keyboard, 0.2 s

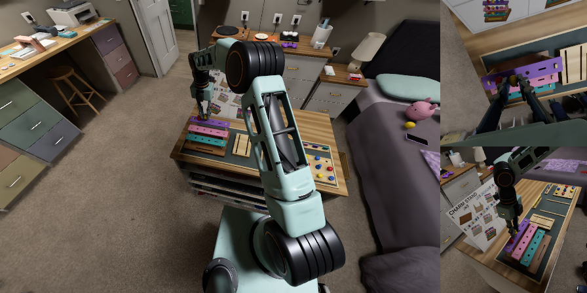R -80 565 590, 0 100 0, 97 0 -24, 23. Base. Camera 731, 0 83 56, 100 0 0

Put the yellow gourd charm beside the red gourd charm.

> f5 x23
